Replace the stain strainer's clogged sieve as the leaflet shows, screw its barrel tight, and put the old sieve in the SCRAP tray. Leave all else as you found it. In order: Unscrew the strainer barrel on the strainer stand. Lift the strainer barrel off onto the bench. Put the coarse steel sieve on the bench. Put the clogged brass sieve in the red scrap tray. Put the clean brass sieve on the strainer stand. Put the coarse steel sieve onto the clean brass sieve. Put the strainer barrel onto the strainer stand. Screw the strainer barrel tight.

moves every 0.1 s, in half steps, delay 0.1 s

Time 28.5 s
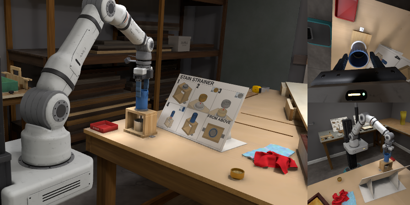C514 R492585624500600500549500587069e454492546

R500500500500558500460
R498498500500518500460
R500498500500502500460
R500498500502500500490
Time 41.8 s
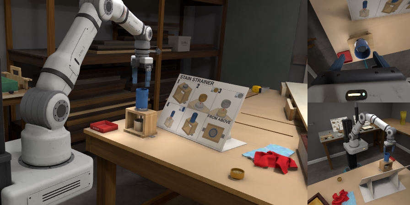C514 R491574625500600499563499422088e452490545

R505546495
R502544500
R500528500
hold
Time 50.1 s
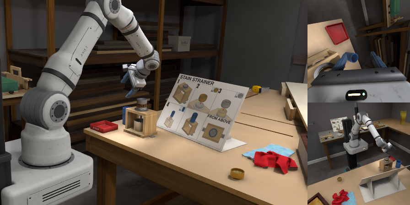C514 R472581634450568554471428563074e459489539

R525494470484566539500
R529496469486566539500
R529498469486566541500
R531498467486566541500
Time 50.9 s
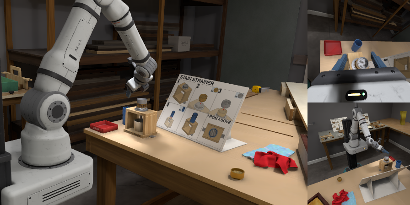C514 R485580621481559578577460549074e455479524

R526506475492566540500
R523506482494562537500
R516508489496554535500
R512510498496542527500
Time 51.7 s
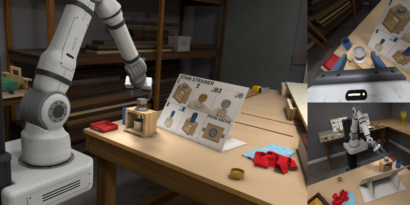C514 R492583617508563577599500489074e450476521

hold
R503516518500500500494
R506530536500500500488
R507534541
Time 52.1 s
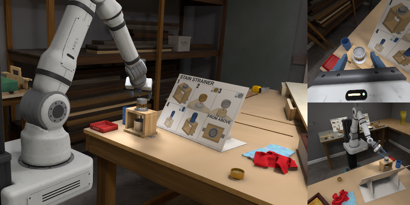C514 R492585619508563577599500489067e451477522

R503528534
R501514518
R501504506
hold
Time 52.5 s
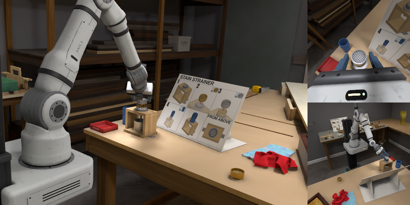C514 R493590625508563577599500489062e454482530

R500498498500500500460
R500500500500500500460
R500500500500500500460
R500500500500500500460
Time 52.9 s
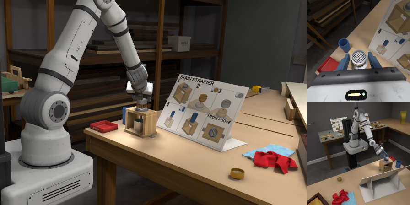C514 R493590625508563577599500489052e454482530

R500498500500500500460
R500500500500500500490
R500500500500500500490
R500500500500500500490
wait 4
R502484498
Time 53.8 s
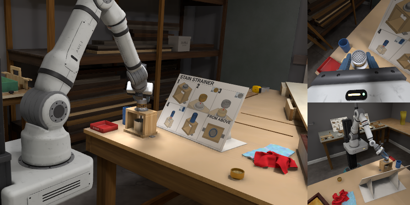C514 R493590625508563577599500489047e455482530

R505468495
R518468483500502500500
R533482468500506500500
R553500453500506500500
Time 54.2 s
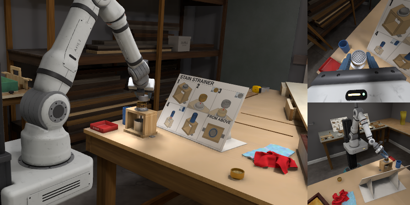C514 R496585623509563577599500488047e453480526

R565516439500506500500
R568538434
R565556437
R556576444
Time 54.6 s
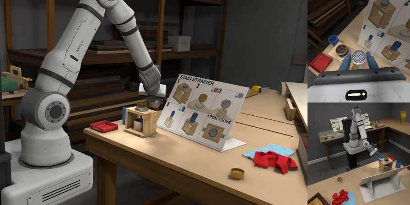C514 R510590610512563577599500485047e460480523

R543590455500498498500
R532600460500494498500
R527600465
R520586472500496500500
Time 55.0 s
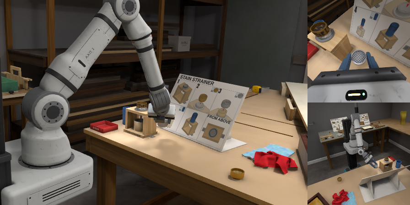C514 R519611600510563577599500488047e475490526

R513570482
R507552491
R501534496
R500516498
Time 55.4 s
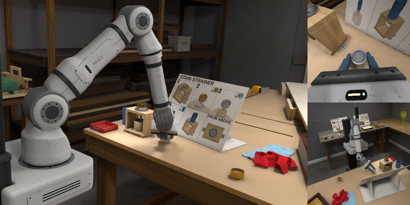C514 R521625596509563577599500489047e487501530

hold
R500502500
hold
R500500500500500500500
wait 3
R500500500500500500516
hold
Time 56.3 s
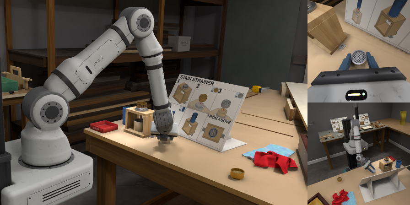C514 R521626596509562578599500489047e488502531

hold
hold
hold
hold
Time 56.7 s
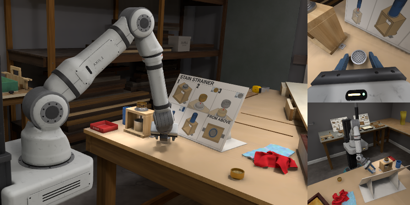C514 R521626596509562578599500489063e488502531

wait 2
R497480492498500500512
R492458485498498500500
R472440488498496500500
R451432498498494500500
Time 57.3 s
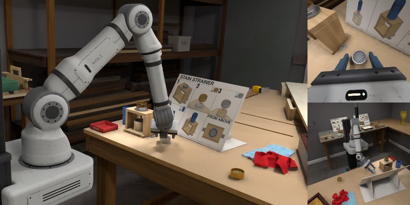C514 R521623595509563577599500489063e485499528

R429422513498492500500
R417416524498492500500
R422414543500496500500
R433418560502500500500
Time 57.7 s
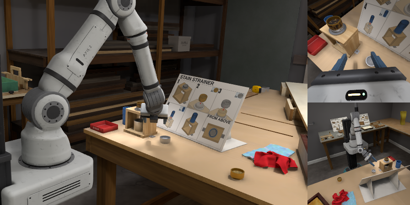C514 R506605597504564577600500494075e469485523

R446428567504504499500
R458438566504506499500
R472464555502506502500
R487488543500504502500
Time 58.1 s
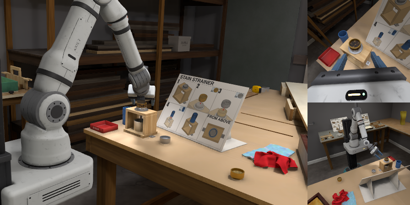C514 R494589610507563577600499492075e454478521

R496500525
hold
hold
hold
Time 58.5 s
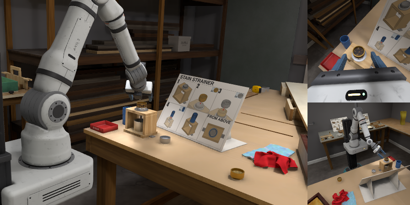C514 R492587616508563577599500490075e452478523

R501516518500500500494
R502530536500500500488
R505534542
R505524534
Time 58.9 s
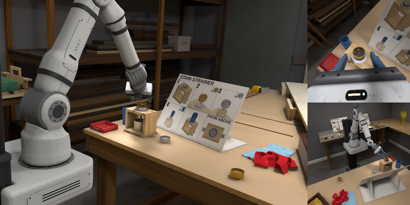C514 R492591620508563577599500490066e454480527

R501512516
R499504504
hold
R502500500500502500460
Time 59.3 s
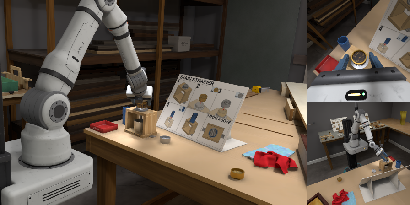C514 R493594625508563577599500490063e456483532

R502500500500502500460
R500500500500500500460
R500498498500500500460
R500498498500500500490
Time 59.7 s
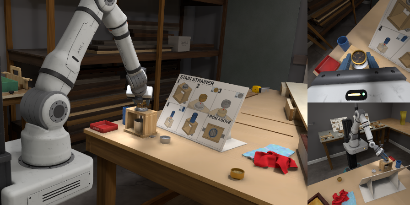C514 R493594625508563577599500489047e456483532

R500500500500500500490
R500500500500500500490
hold
hold
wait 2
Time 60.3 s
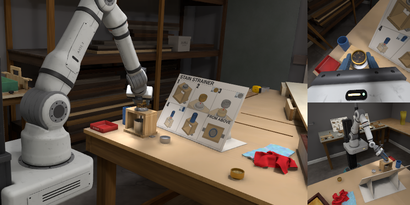C514 R493594625508563577599500489046e456483532

R498482500
R492468501500498500500
R473468506500496498500
R450480514500492500500
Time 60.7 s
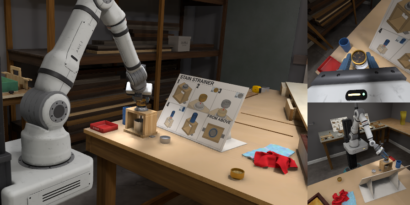C514 R491590625508563577600500490046e454482530

R421492523500488500500
R401502524500484500500
R397514525500482500500
R406530521500480500500
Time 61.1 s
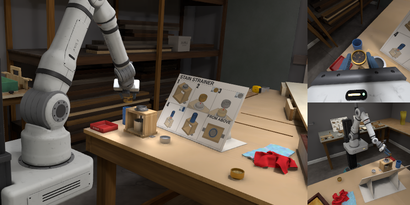C514 R473589630501563578600499500046e448480530

R419558513500482502500
R426582506500482502500
R433596501500484500500
R443598497500488500500
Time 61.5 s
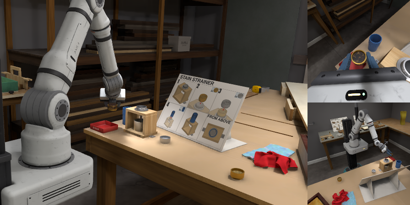C514 R457600632491563577599500512046e445485540

R461588498500492500500
R478574500500494500500
R492554499
R498536498
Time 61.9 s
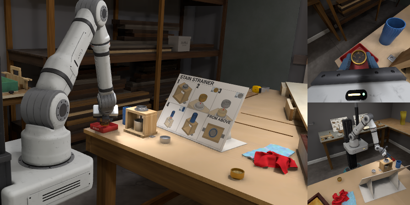C514 R448622632485563576598500519046e446496554

R500516498
hold
R500502498500500500500
hold
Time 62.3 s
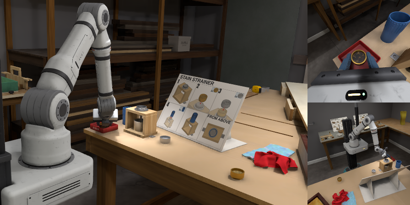C514 R448624632485563576598500519046e447499557

hold
R500500500500500500500
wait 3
R500500500500500500511
hold
hold
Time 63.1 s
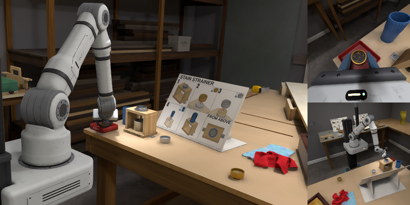C514 R448624632485563577598500519048e448499557

hold
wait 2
R502480489
R506460477500502500500
R522448458501506504500
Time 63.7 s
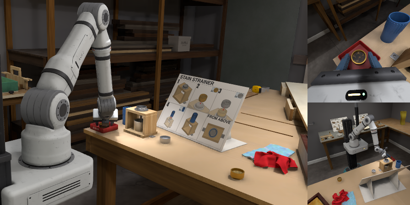C514 R448623631485563577598500519057e447498556

R539448443499510506517
R562460429499514506500
R578474417499516504500
R587486413496518503500
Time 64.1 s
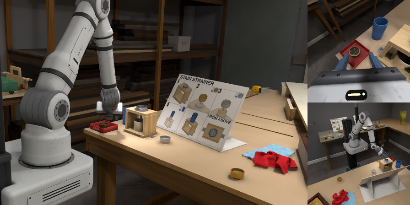C514 R457612619489562577599503512067e450488543

R592494414496520503500
R592498414498520502500
R593500414498520500500
R593502414496520501500
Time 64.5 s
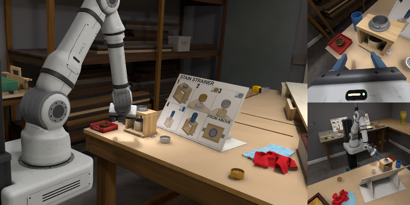C514 R476610600498563577600506498074e460485531

R593502414496520501500
R593502412496522499500
R593502412498522498500
R591502412498522498500
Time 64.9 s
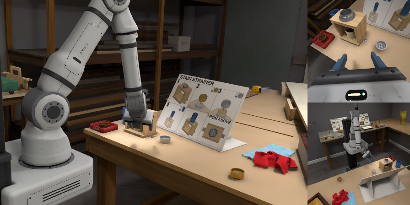C514 R497611581510565575598506482074e469483520

R593504410497522496500
R591502410497522496500
R591502410497524496500
R593502408497524496500
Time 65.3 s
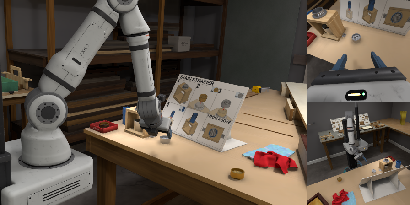C514 R517611562523565572594504467074e476484508

R591502408497522496500
R593500408499522496500
R591500408499524496500
R590500406499524496500
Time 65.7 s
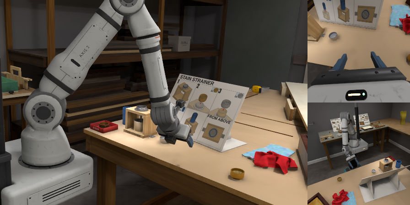C514 R537611542536565567587502451074e482486497

R591500408499524496500
R593504410499524496500
R594510416499524496500
R590516431500522498500
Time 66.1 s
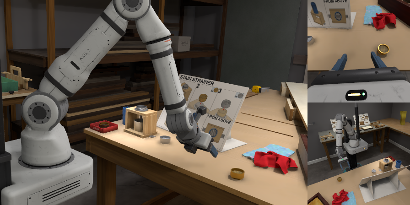C514 R557611522549564559577500437074e488489487

R583522450502520498500
R566526479502516498500
R545526501502510500500
R524516508
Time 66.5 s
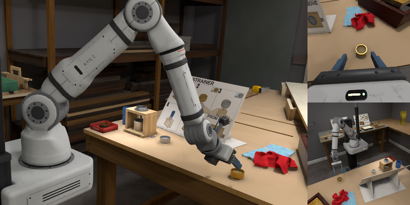C514 R574616511557563552568500426074e496497483

hold
hold
hold
hold
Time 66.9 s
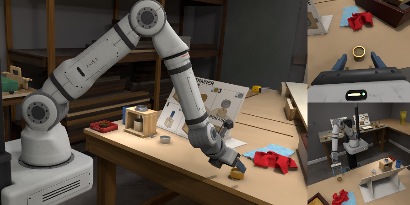C514 R577618512558563552566500425074e499499483

hold
R514516512500500500494
R528530522500500500488
R530536525
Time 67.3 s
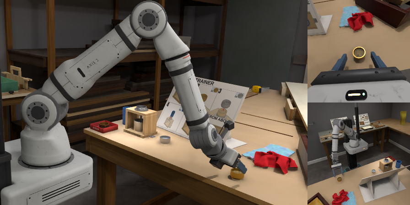C514 R579621514558563552566500425070e500500484

R526528520
R514514512
hold
hold
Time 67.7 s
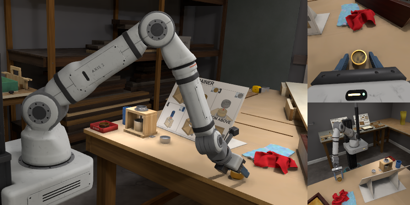C514 R584626517558563552566500425062e505506487

R498498498500500500460
R500500500500500500460
R500500500500500500460
R500500500500500500460
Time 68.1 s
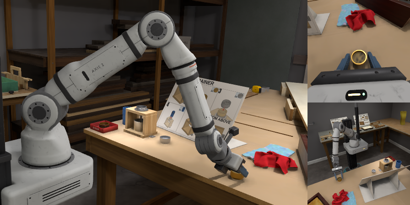C514 R583625517558563552566500425050e505506487

R500500500500500500460
R500500500500500500490
R500500500500500500490
R500500500500500500490
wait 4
R496478503
R490456512500498500500
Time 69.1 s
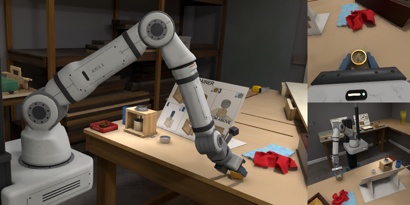C514 R583625517558563552566500425047e505506487

R475442534500492500500
R459442557500486500500
R442448580500482500500
R432454592500480500500
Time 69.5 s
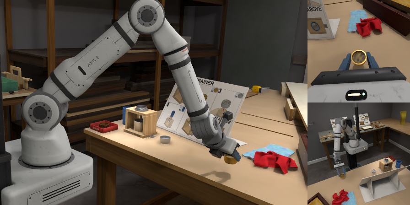C514 R577613526555563556571500430047e497498490

R428462597500480500500
R427468597500480500500
R426470595500480500500
R426470595500480502500
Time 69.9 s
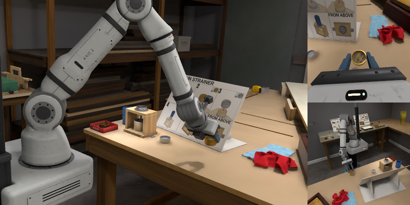C514 R561605547546563563581499441047e487489499

R424470595502480502500
R424470595502480500500
R424470595500482500500
R422472594500482500500
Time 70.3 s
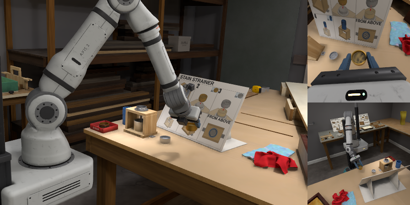C514 R544598568536563569589500453047e477484507

R422472592500482500500
R422472592500482500500
R422472592500482500500
R419472590502484502500
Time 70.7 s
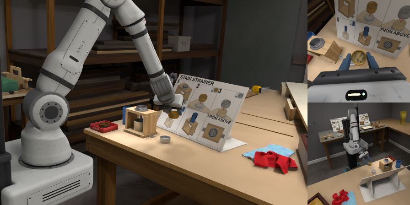C514 R529593586528563572593499464047e467480514

R419472590502484502500
R419474590500484500500
R419480590500484500500
R419484586502484500500
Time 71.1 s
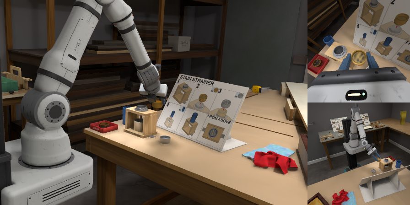C514 R509587608518563575597499477047e458478519

R429496574502486500500
R443510560502486500500
R464526538500488500500
R483534519500492502500
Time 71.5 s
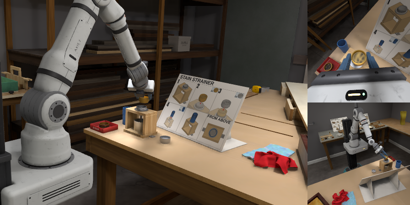C514 R494587624510563577599499487047e453480526

R495522505
R500506500
hold
hold
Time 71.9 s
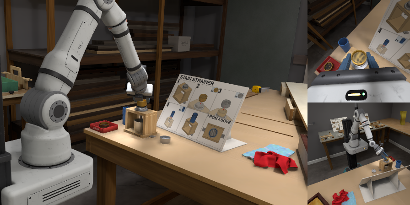C514 R493591625508563578599500490047e455482530

R500500500
R500502500
R500506500
R500510500
R500510498
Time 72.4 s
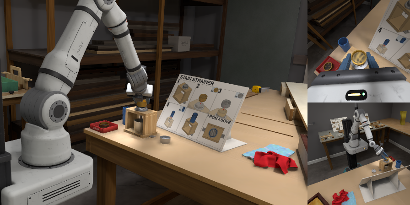C514 R493592625508563578599500490047e455483531

R500508498
R500506498
R500504500
hold
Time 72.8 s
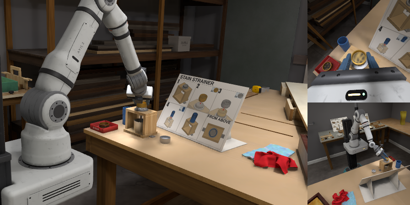C514 R493594625508562578599500490047e456483532

hold
R500500498500500500515
hold
hold
hold
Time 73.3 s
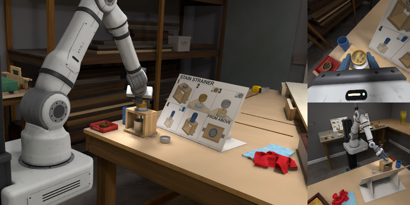C514 R493594625508563578599500490053e456483532

hold
hold
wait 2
R499480492500500500512
R499464482
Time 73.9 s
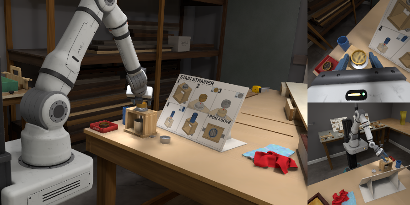C514 R493594625508563577599500490062e456483532

R503468467502498500500
R509488454502494502500
R522514436500494502500
R533532418500494502500
